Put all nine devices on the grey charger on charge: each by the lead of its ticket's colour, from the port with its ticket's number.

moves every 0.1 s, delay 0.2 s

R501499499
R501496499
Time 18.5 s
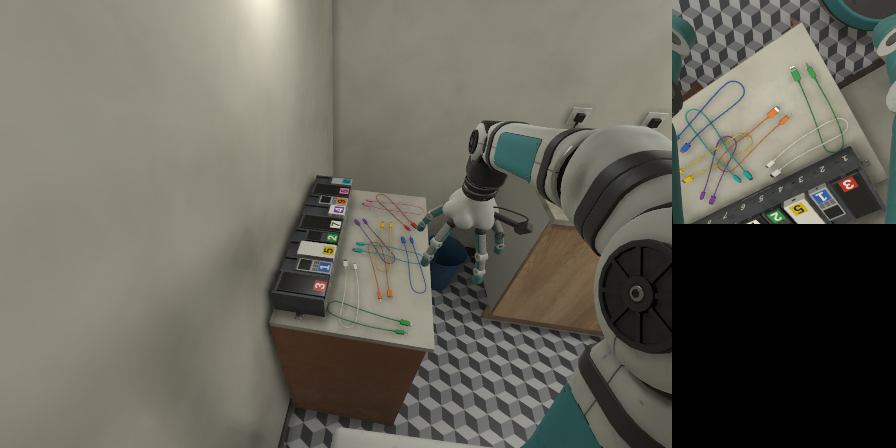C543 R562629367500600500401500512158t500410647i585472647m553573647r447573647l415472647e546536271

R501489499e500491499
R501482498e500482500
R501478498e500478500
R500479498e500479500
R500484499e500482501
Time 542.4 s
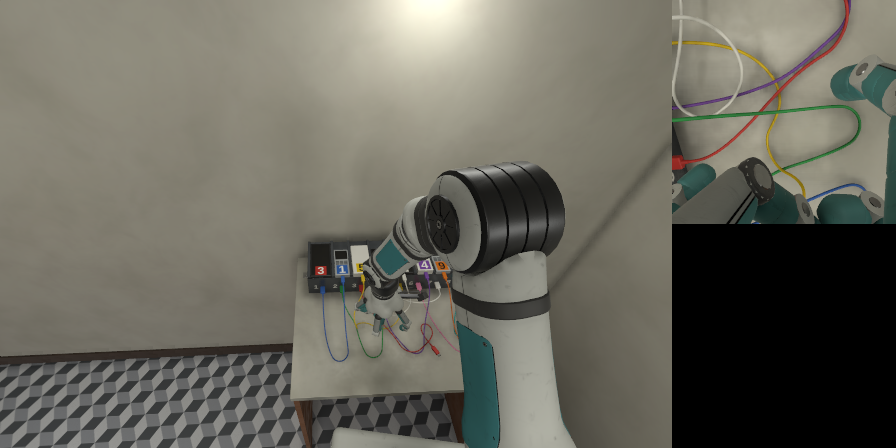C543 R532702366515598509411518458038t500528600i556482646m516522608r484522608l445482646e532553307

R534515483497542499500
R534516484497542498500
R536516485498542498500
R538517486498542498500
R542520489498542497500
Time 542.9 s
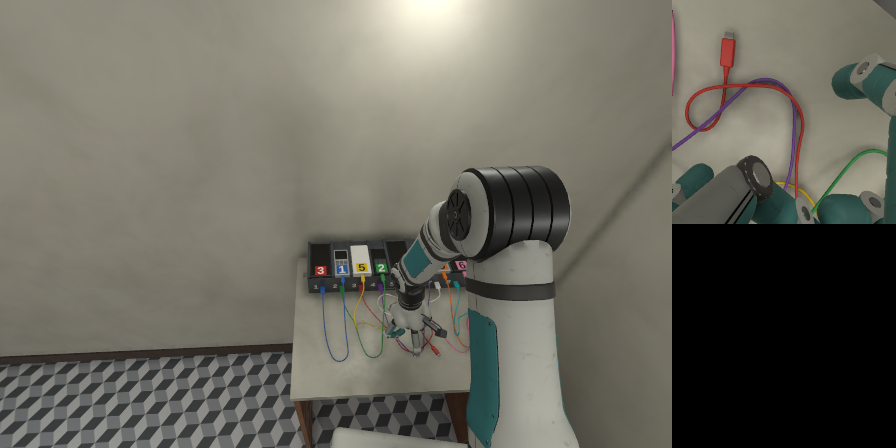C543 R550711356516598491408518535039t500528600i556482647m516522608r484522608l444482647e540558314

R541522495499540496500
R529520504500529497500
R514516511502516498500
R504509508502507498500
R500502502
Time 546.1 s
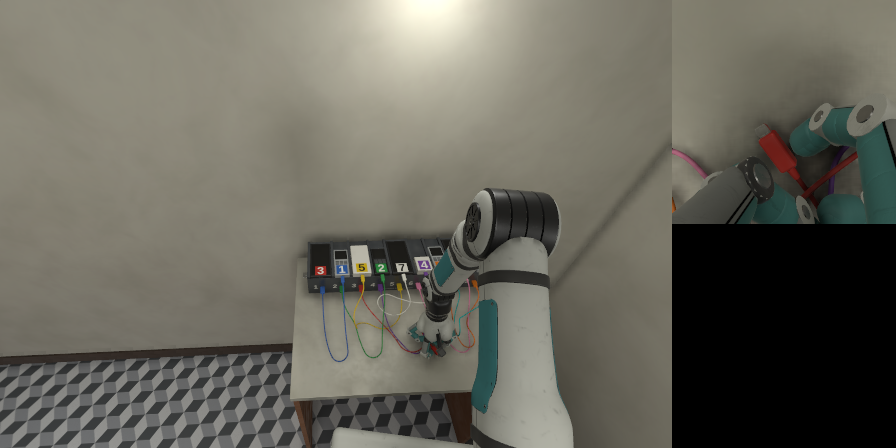C543 R569732356511597480454523586038t500528600i517494636m516522608r484522608l483494636e555577329

Ri494503495l506504495
Ri494502495l506503495
Ri493502495l507502495
Rl507500495
R501498499i494500496
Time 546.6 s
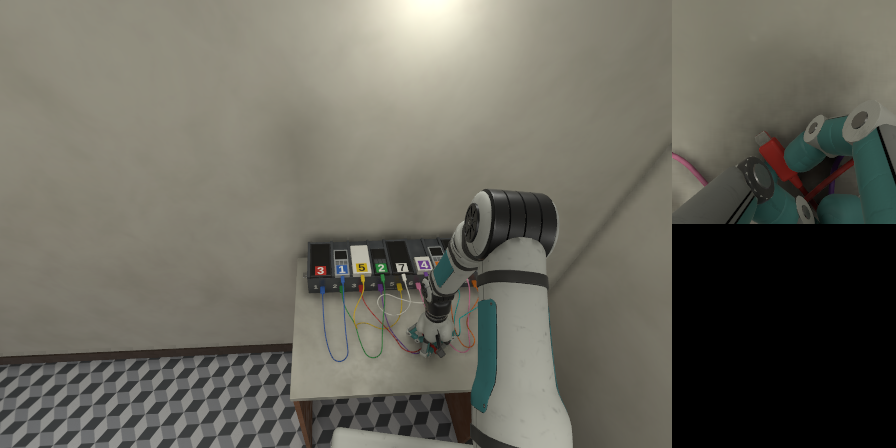C543 R569733356511597480454523586038t500528600i513497631m516522608r484522608l487498632e555578329

R502496498
R503494494
R507492487
R510490481
R512488475
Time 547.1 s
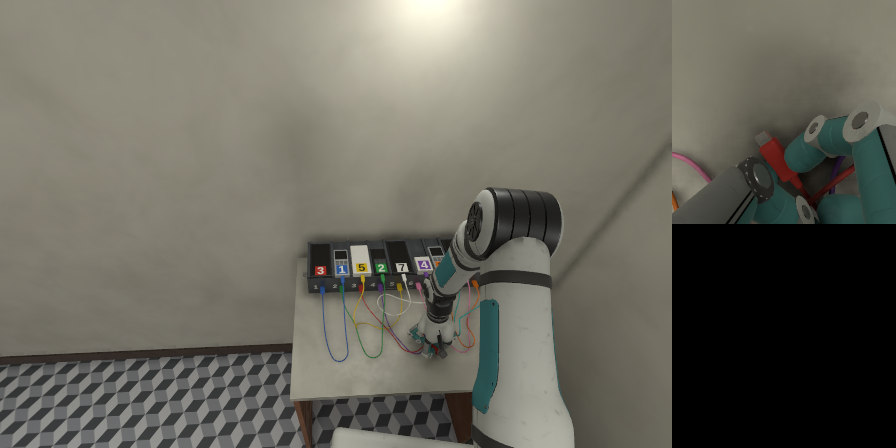C543 R569731354511597480454523586039t500528600i513497632m516522608r484522608l488498632e556576328

R511487473
R509486473
R506488478
R503493488
hold
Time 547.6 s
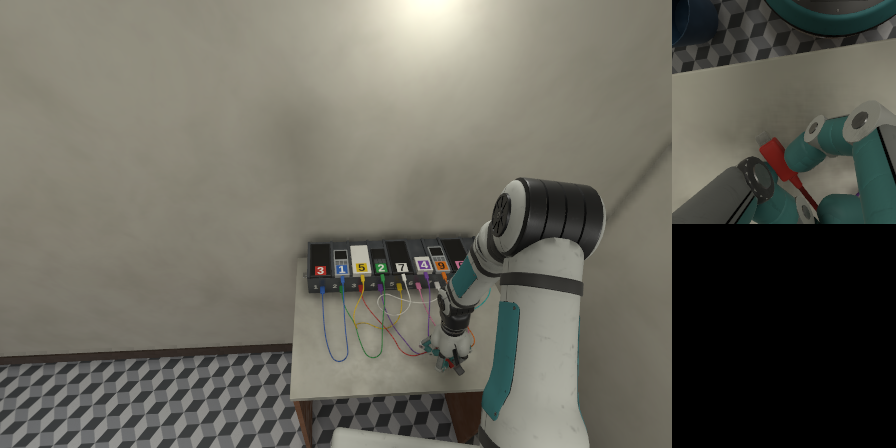C543 R575724340511597480454523586038t500528600i513497632m516522608r484522608l488498632e560567320

hold
hold
hold
Rm495493503r505493503
hold
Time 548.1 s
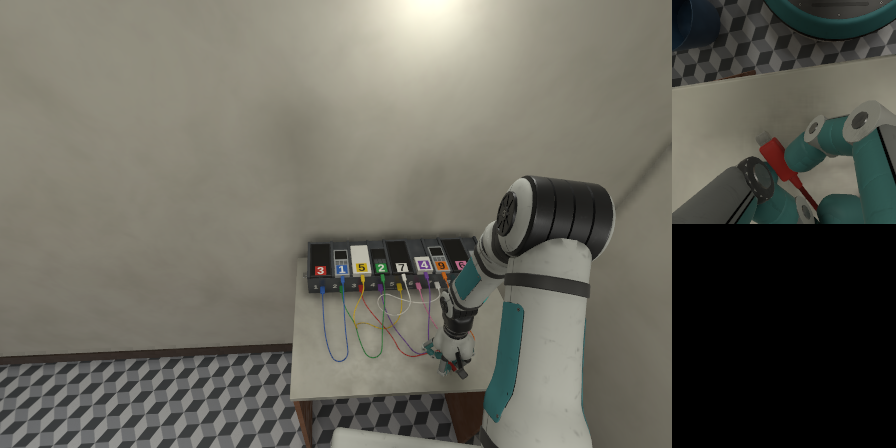C543 R575723339511597480454523586038t500528600i513497632m516522608r484522608l488498632e560566320

Rm503504508r497504508
Rm506509509r493509509
Rm507511509r493510509
Rm505507508r495507508
Rm503505507r497505507
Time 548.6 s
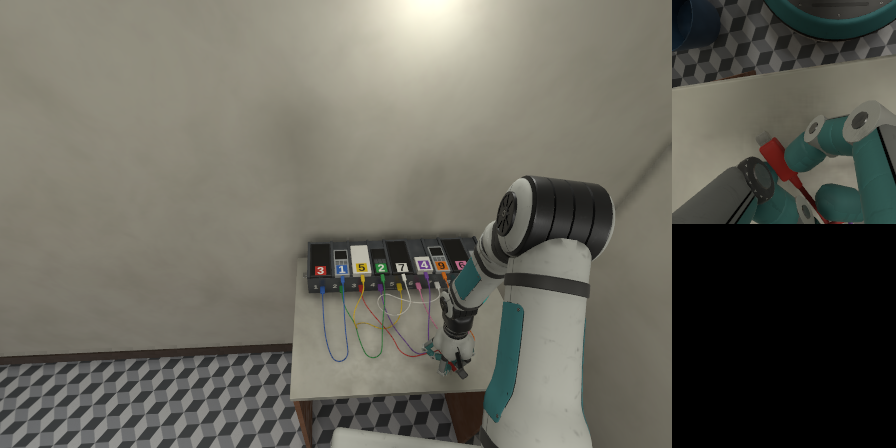C543 R575723339511597480454523586043t500528600i513497632m518525619r482525619l488498632e560566320

Rm503503506r497504506
Rm503503506r497504506
hold
hold
R501497499m501502503r499502503
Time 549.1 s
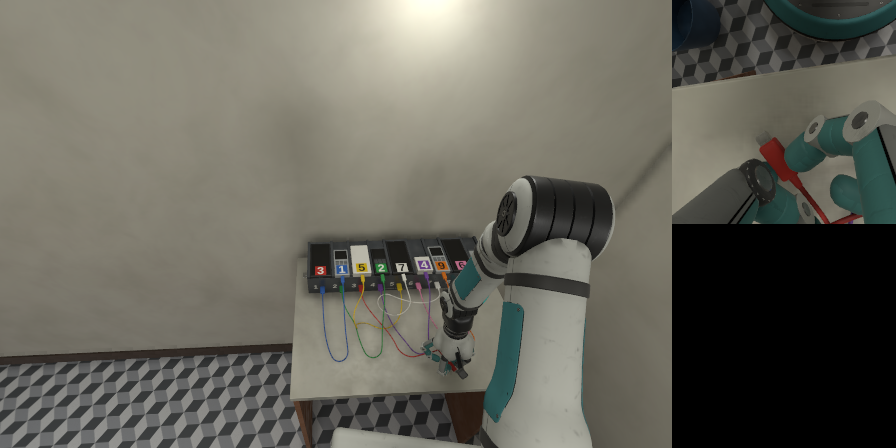C543 R575723339511597480454523586053t500528600i513497632m522530627r477531628l488498632e560566320

R501496499m501502503r499502503
R500497499m501502503r499502503
Rm501502503r498502503
Rt500500499m502503503r498502503
Rr498502502
R501499499m497497502r503497502
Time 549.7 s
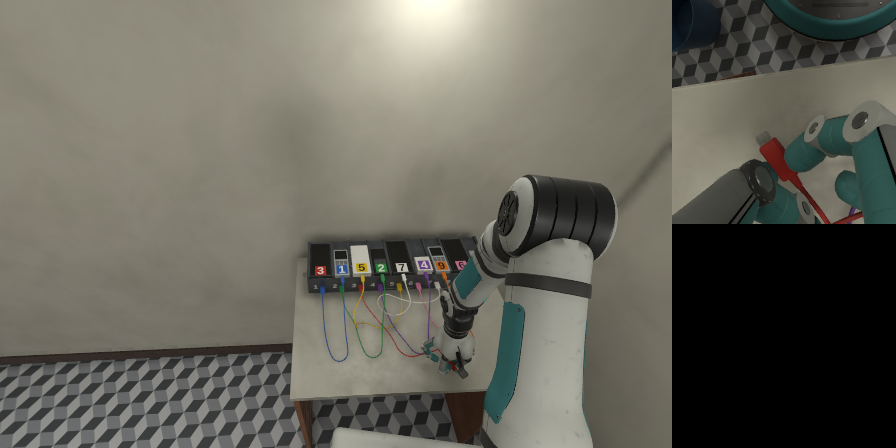C543 R575723339511597480454523586060t500528599i513497632m525535634r474535634l488498632e560565319

Rm497497502r503497502
Rt500500501
Rm497495501r503495501
Rm497495500r503495500
Rm497495500r504494499
Rm496494499r504494499
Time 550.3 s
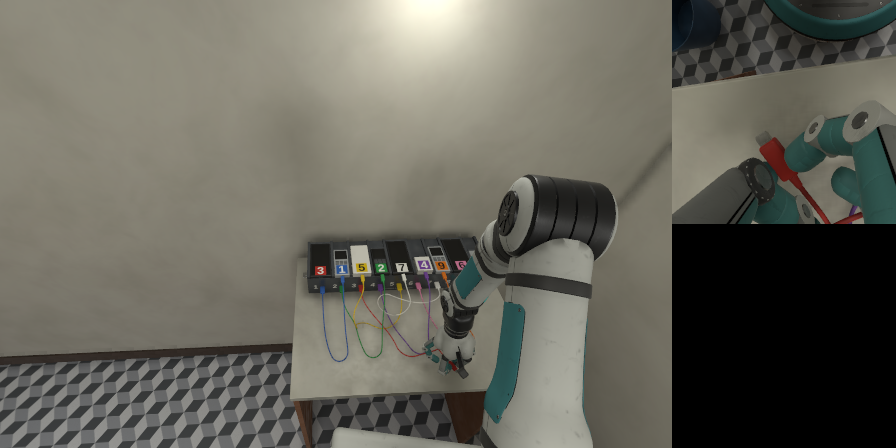C543 R575722339511597480454523586053t500528599i513497632m522531636r478531636l488498632e560565319

Rm496495499r504494499
Rm496494499r504494499
hold
hold
Rm497496501r503496501
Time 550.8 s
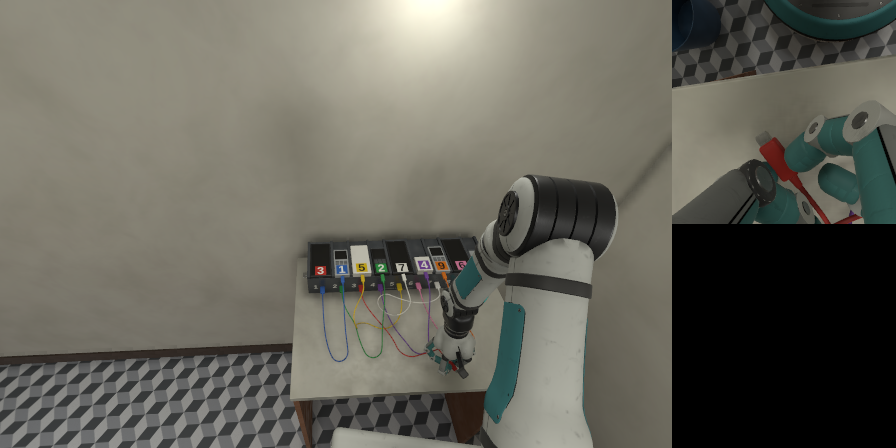C543 R575723339511597480454523586040t500528600i513497632m517523635r483523635l488498632e560565319

hold
Rm496494497r504494497
Rm495493496r505493496
Rm495493495r505493495
Rm496494497r504494497
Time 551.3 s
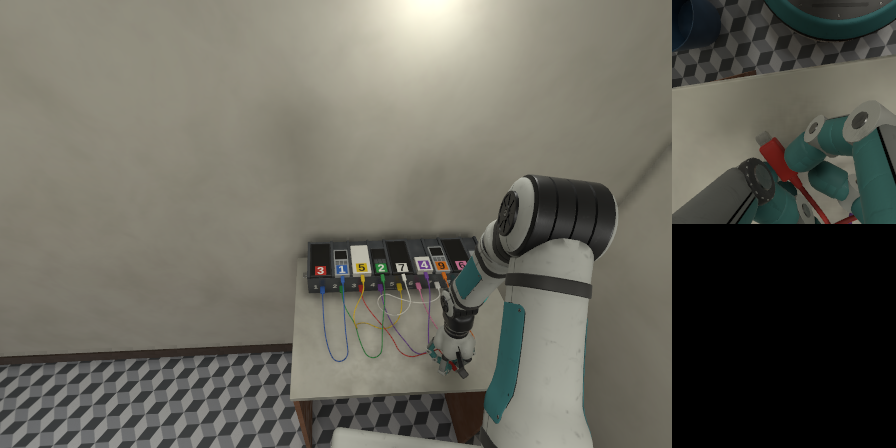C543 R575723339511597480454523586031t500528600i513497632m513517634r487517634l488498632e560565319

Rt500500499m496495497r504495497
Rm495495497r504495497
hold
hold
R492493495501503501500t500500501
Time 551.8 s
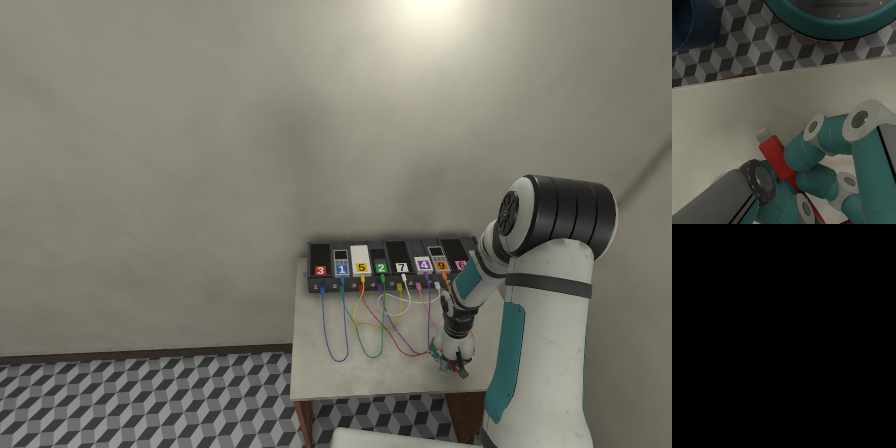C543 R575723339511597480454523586022t500528599i513496632m509511631r491511631l488496632e560565319

R482486490503508502500
R470477484505516502500
R461471480506523503500
R455470481507528504500
R451472485508531505500
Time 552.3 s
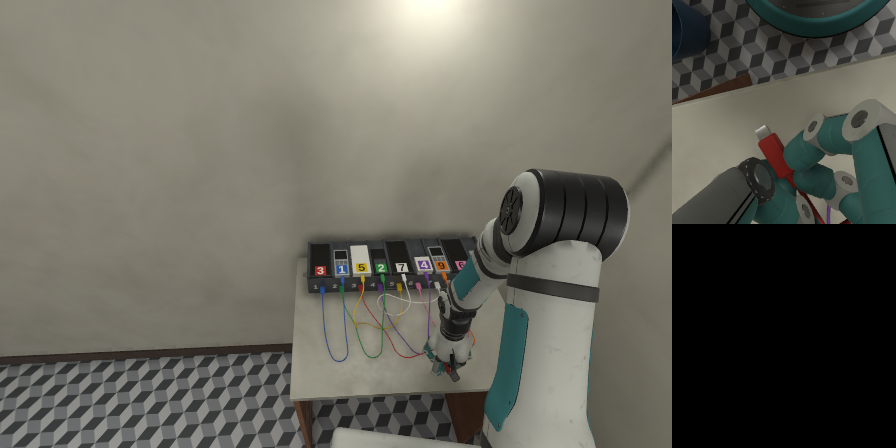C543 R565715335506598484469517594020t500528600i513496632m509510631r491510631l488496632e553555310

R448477493508534506500
R446482500508535507500
R444486505508536507500
R444488508507537508500
R444489511506538509500
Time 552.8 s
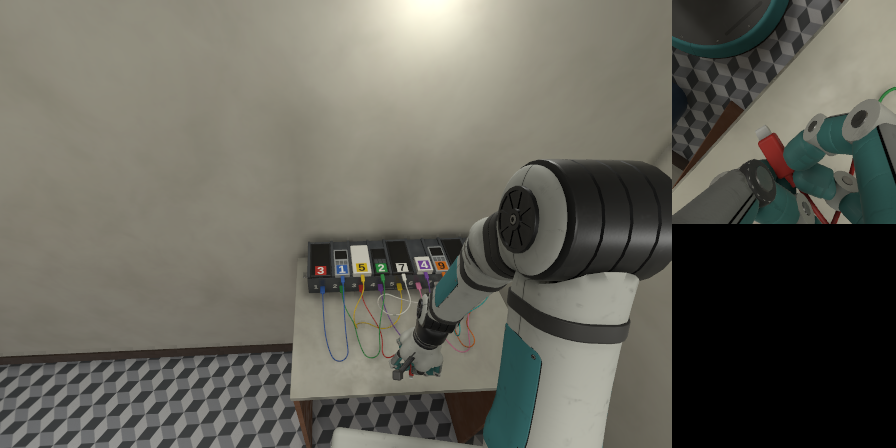C543 R539704331493600498522503597020t500528600i513496632m509510631r491510631l488496632e544545297

R446490512505538509500
R451491512504535509500
R456491511503531509500
R461492512501529509500
R464493512501527509500
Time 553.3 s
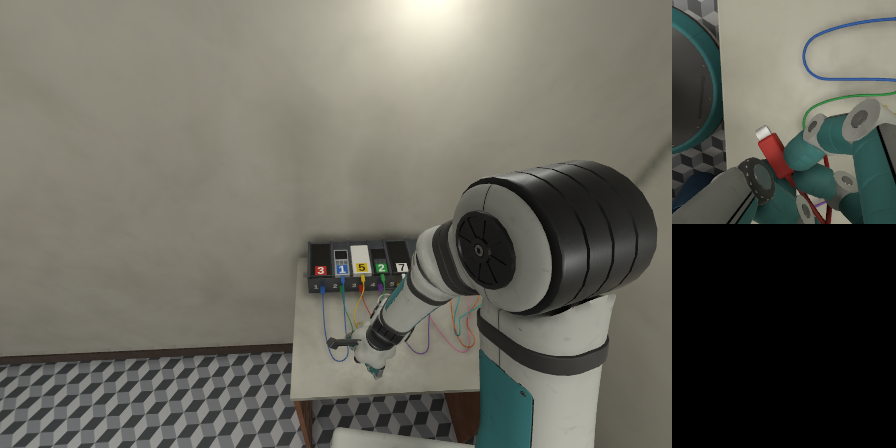C543 R508699338484597519583503556020t500528600i513496632m508510631r491510631l488496632e530543290

R467494513503524505500
R469496513505522502500
R472497515502522504500
R476498518499524508500
R482500521498525509500
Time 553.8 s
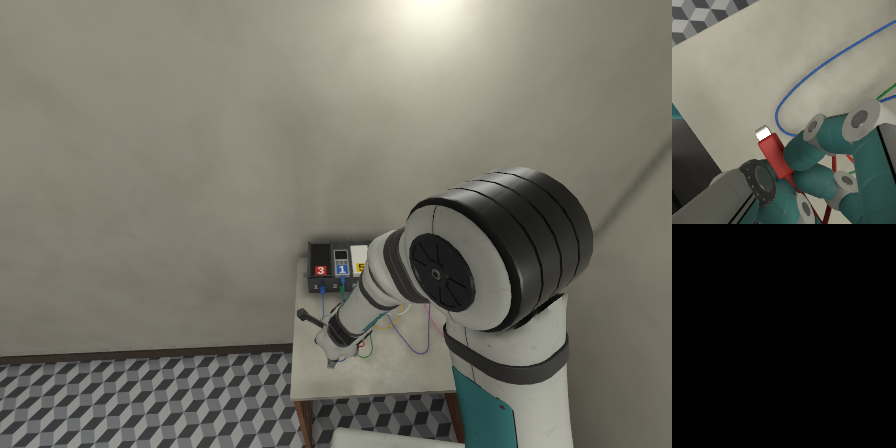C543 R489697346487594531599510512020t500528600i513496632m508510631r491510631l488496632e520546290

R486501524498525509500
R490504526498526509500
R494506528498527508500
R498507531498530507500
R500509535498532508500
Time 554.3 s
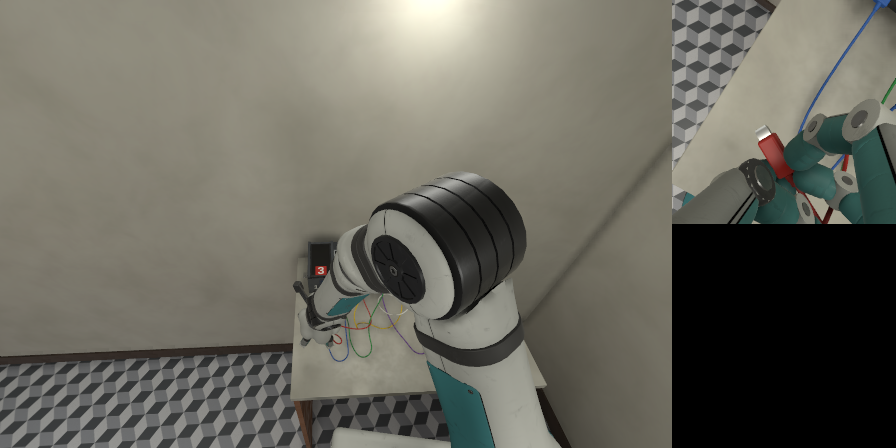C543 R480699359487593534590526464020t500528600i513496632m508510631r491510631l488496632e515551298

R502511540498535509500
R503513545498538510500
R505514550499539511500
R506515551499536511500
R505512541500527509500
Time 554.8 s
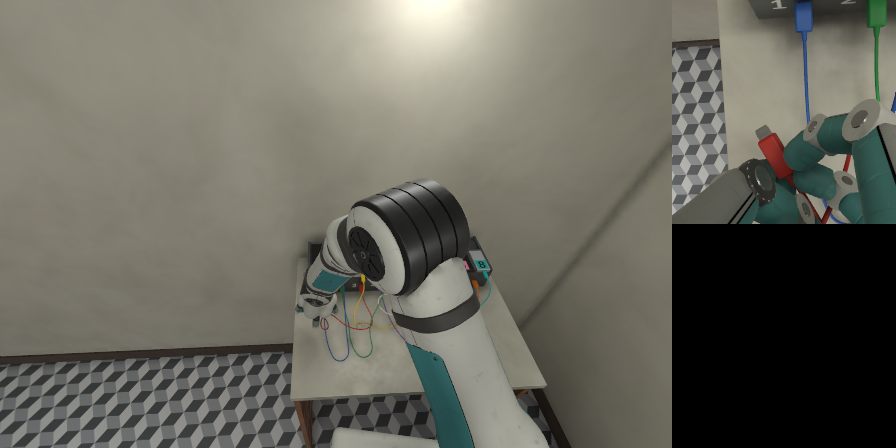C543 R481706381495593536543534416020t500528600i513496632m508510631r491510631l488496632e512563311

R503507528501517506500
R502502513501508503500
hold
hold
hold
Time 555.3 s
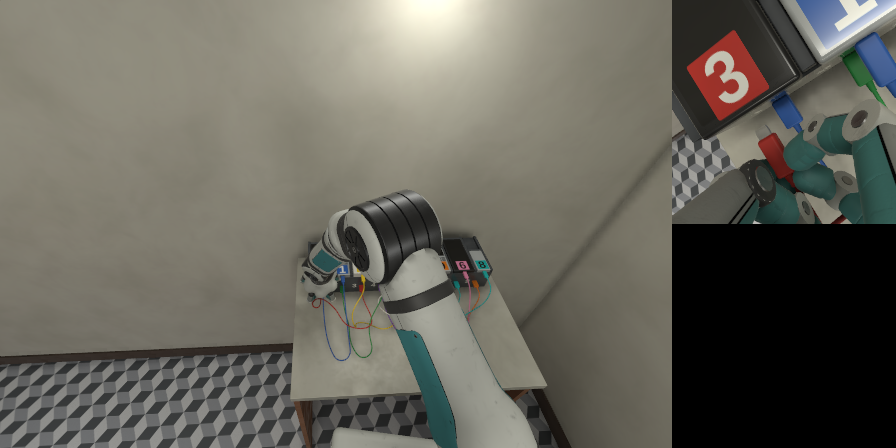C543 R483711397498593536505536407020t500528600i513496632m508510631r491510631l488496632e512571318

hold
R501499503500499501500
R501499507
R501499507
R501499504
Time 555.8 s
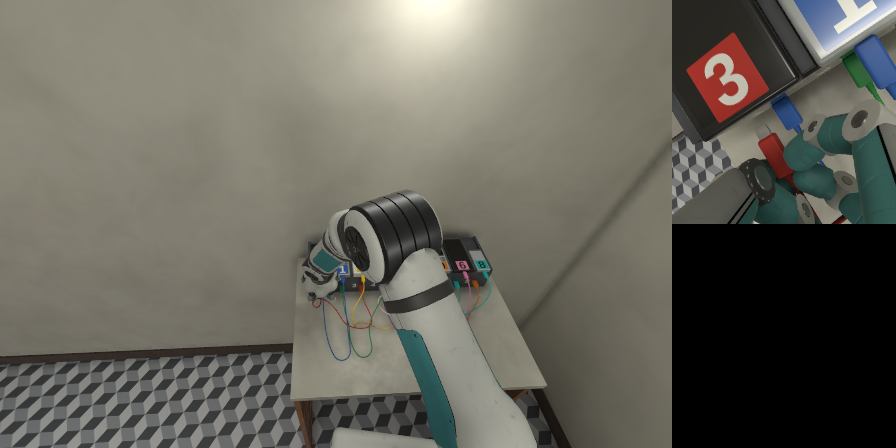C543 R483711398497593537506537407020t500528600i513496632m508510631r491510631l488496632e513572319

R500498503
R500498503
R500498504
R500498505
R500498505
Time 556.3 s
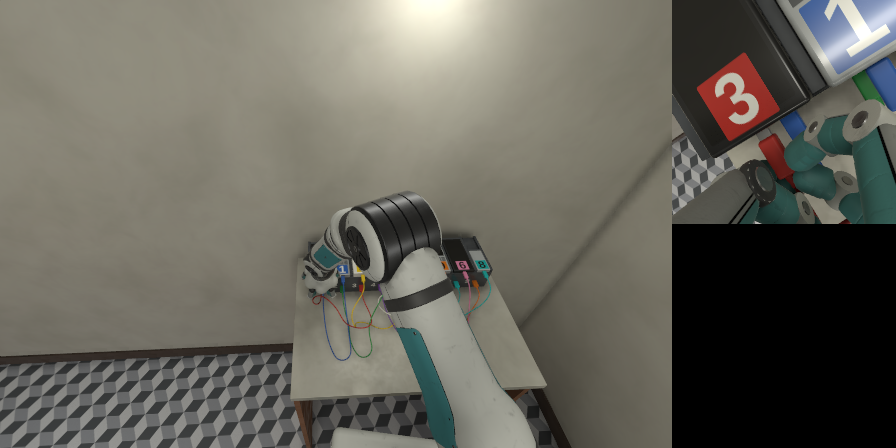C543 R483711401497593536506537407020t500528600i513497632m508511631r491510631l488496632e513573320

R500498506
R500498506
R500498506
R500497507
R500497508
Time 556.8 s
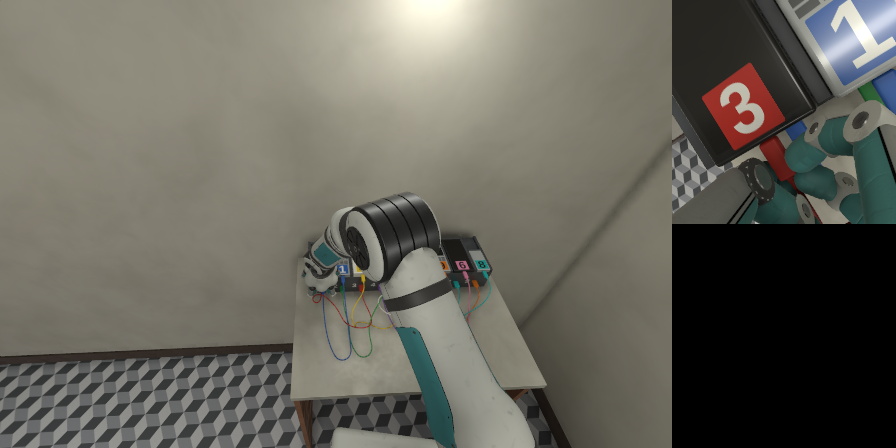C543 R483711402497593536506536407021t500528600i513498631m508512631r491511631l488497631e513574321

R500498508
hold
hold
R500499503t500499499i496499498m498497498r502497498l504500497
R500499499t500500499
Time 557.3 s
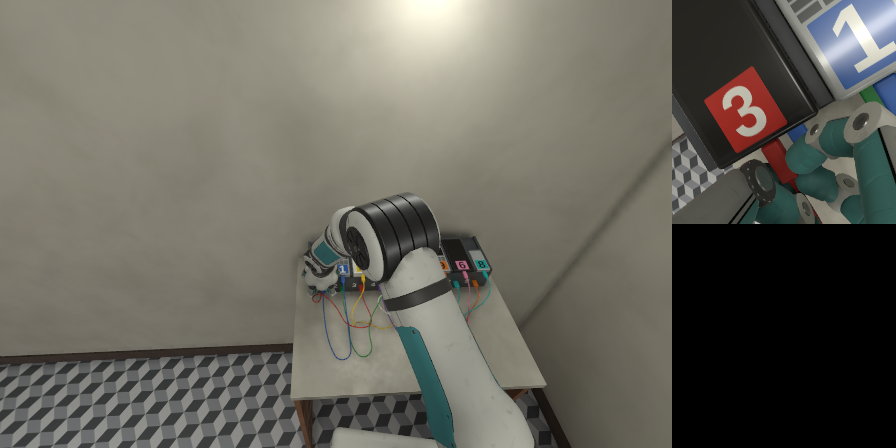C543 R483711403497593536506536407023t500528600i513498631m508513631r491513631l487498631e513574322

R500499499
Ri496500497
Rt500500501
Ri497501498m498498499r502499499l504501498
Ri502499500m501502500r499502500l498499500
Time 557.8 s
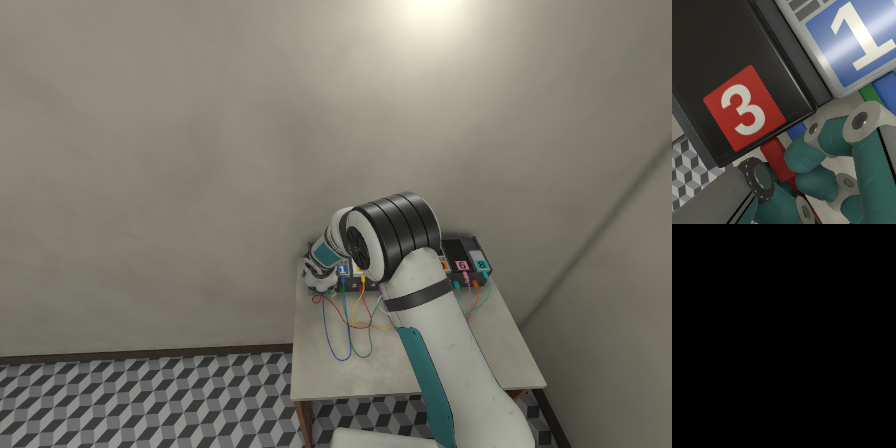C543 R483711402497593536506537407023t500528599i513497631m508513631r491512631l487498631e513573321

Rt500500499
Rr499502500
Ri504498503m503504503r497504503l496499503
Rt500500499i504498503m503503503l496498503
Ri504498503m504503503r497504503l496498503
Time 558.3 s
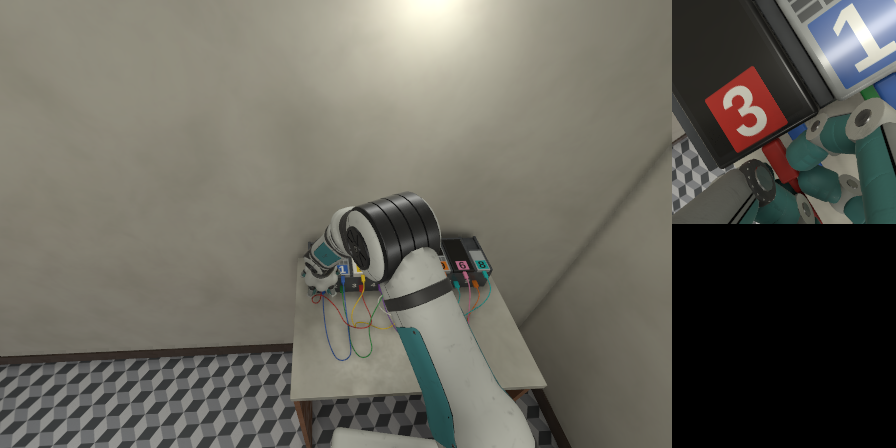C543 R483711402496593537506537407026t500528599i515497632m510515632r489515631l485497632e513573320

Ri504498503m503503503r497504503l496498503
Rt500500501i504498503m503504502r497504502l496498503
Rt500500502i504498503m503504502r497504502l496498503
Ri504498502m503504502r497504502l496498502
Ri505498502m503504502r497504502l495498502
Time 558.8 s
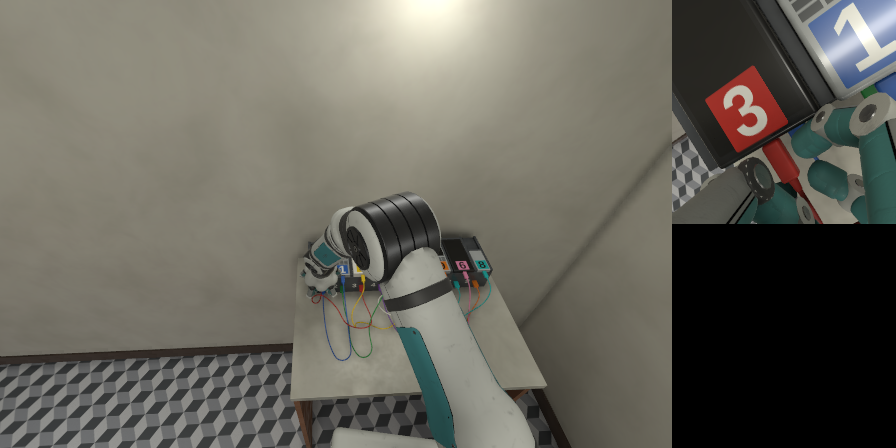C543 R483711402496593537506537407036t500528599i521494636m515520636r485520635l479494636e513573320

Rt500500499i505498502m503504502r497504502l495498502
Rt500499499i504497502m503504502r497504502l495498502
R501498498t500500501i519492507m512517506r488517506l480493506
R501495495t500500501i519491506m512517505r488517505l480493506
R502491492i519491506m513517504r488517504l479493505
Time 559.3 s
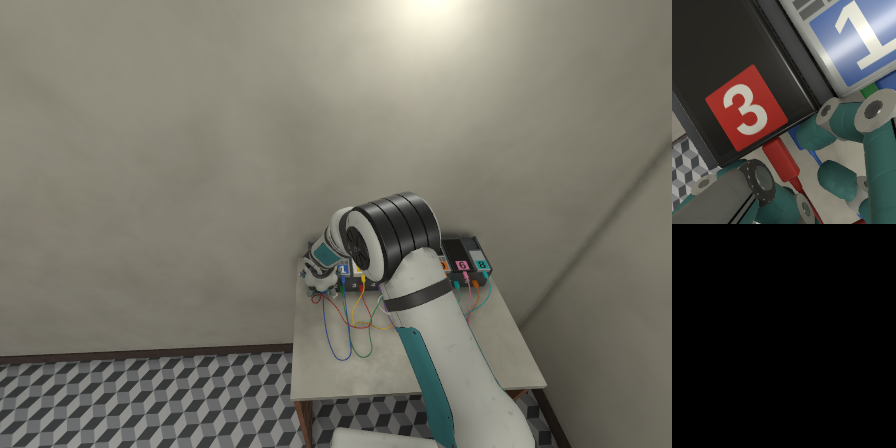C543 R483711402496593537506537407048t500527599i526492639m520527640r479528639l471491640e513573320

R502483488i520490504m513518502r487518502l479493502
R501476484i521492502m511515501r489515501l478493501
R501470482i522494501m508512501r492511501l482494501
R502468483i519496500m505508501r495507502l488496501
R502470487i513498500m504505502r497505502l491497501
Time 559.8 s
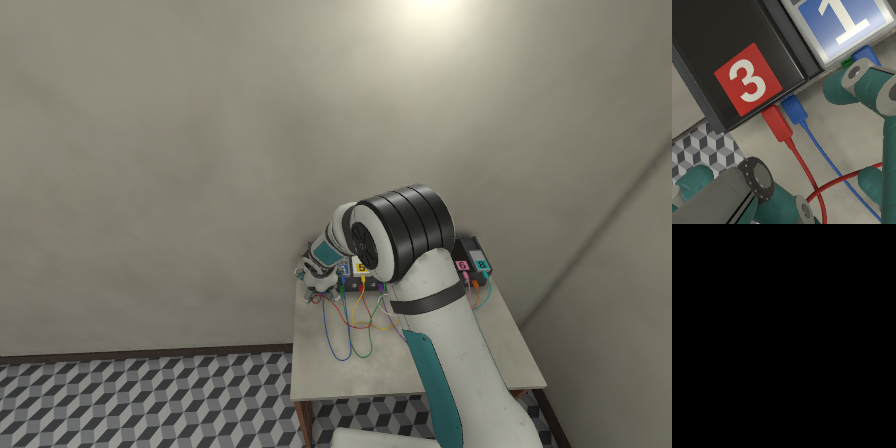C543 R483702396496593537506537407087t500528600i554480646m537551644r462552644l441481646e514567315

R501476491i509498500m504505502r497505502l492498501
R501487495i507498501m504505501r496505501l492498500
R501496498i507498501m504506501r496506501l492498500
Ri506498500m504506500r496506500l493497500
Ri506498500m504506500r496506500l495498500
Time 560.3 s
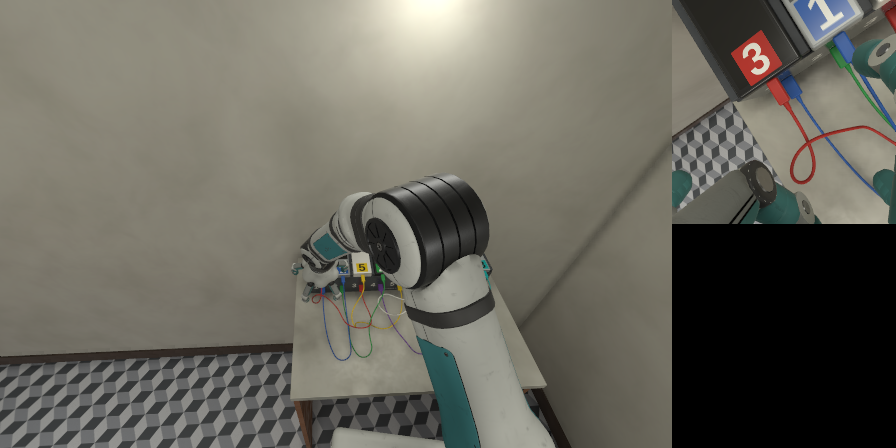C543 R483691392496593537506537407103t500528600i574476647m545561647r455561647l425476647e517557307

R501497498m503504500r497505500
R501491497501500500500
R501485493502500501500r499501500
R502484480
R503485465500501500500
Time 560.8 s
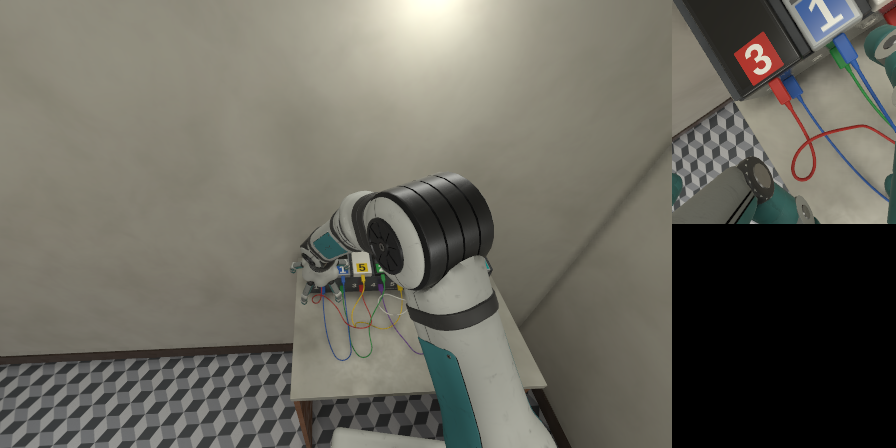C543 R483688391496592538506538408114t500528600i580474647m549568647r451568647l420474647e518555304

R503488458
R502490457
R503492457499500500500t500500502
R503492459t500501503
R502494468499499499500t500501503
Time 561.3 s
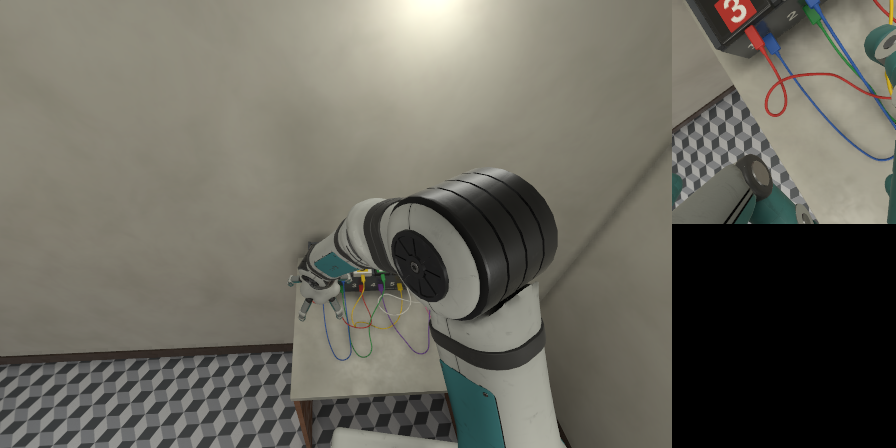C543 R484682370496592538505538408114t500528600i580474647m549568647r451568647l420474647e521545290

R502496478t500501503
R501498488
R501499496t500500501
hold
hold
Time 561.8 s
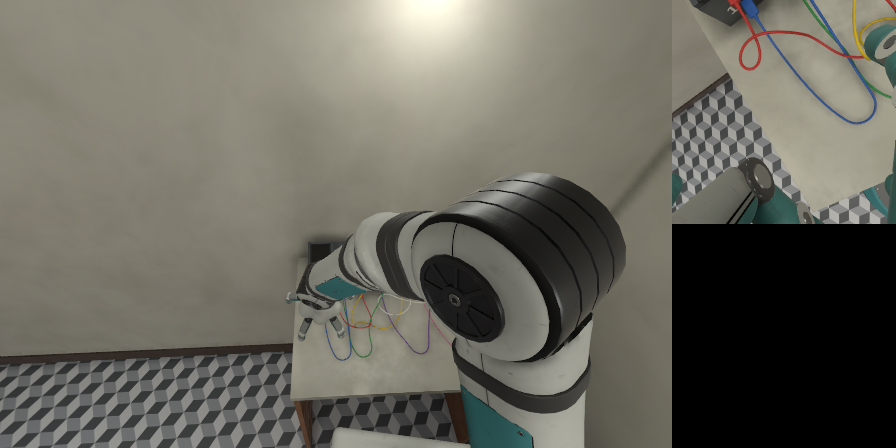C543 R484680360497593537506537407114t500529605i580474647m549568647r451568647l420474647e523542284

R501499499t500499501
Rt500491514m501501500r499501500l499500500
Rt500460539i502499500m502503500r498502500l497499500
Rt500417547i504499500m503504500r497504500l496499500
Rt500400529i505499500m503504500r497504500l496498500
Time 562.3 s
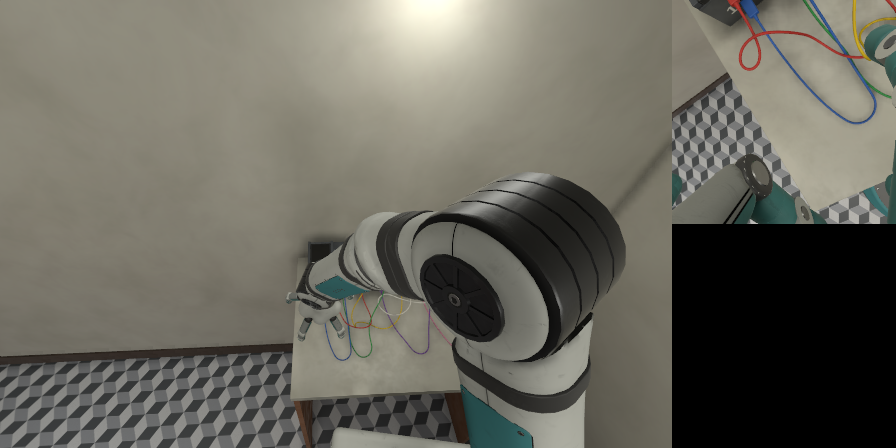C543 R484680360497593537506537407109t500518620i581474647m550569647r450569647l419474647e523542284

Rt500418506l497499500
hold
Rt500482494
Rt500494497
hold
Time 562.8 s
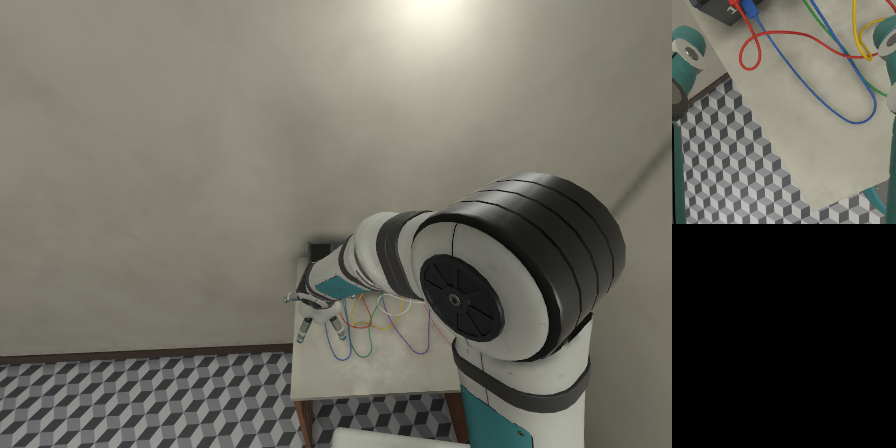C543 R484680360497593537506537407158t500413648i586472647m553573647r447573647l414472646e523542284

hold
hold
hold
hold
hold
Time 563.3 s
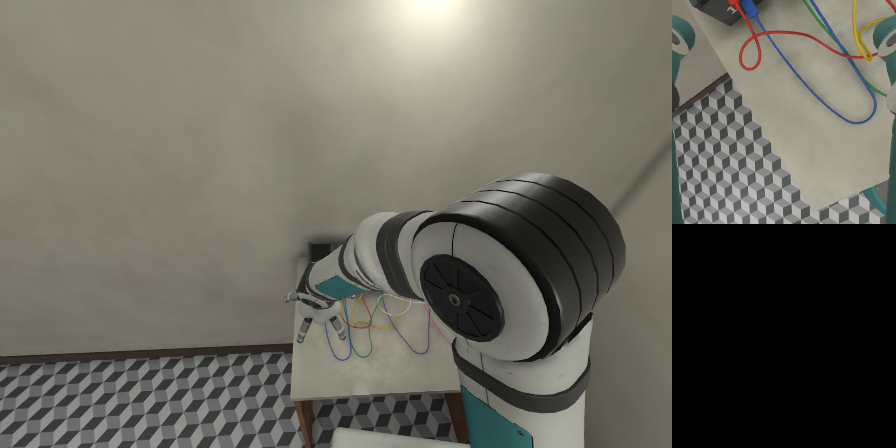C543 R484680360497593537506537407158t500410646i586472647m553573647r447573647l414472646e523542284

hold
hold
hold
hold
hold
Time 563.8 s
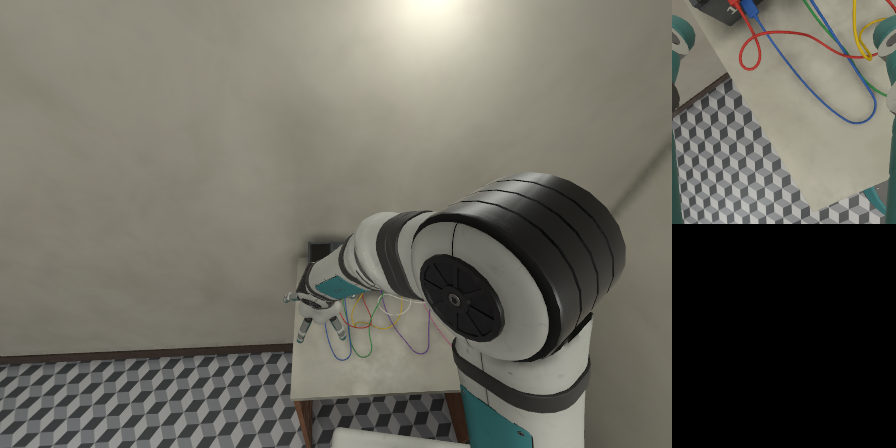C543 R484680360497593537506537407158t500410646i586472647m553573647r447573647l414472647e523542284

done
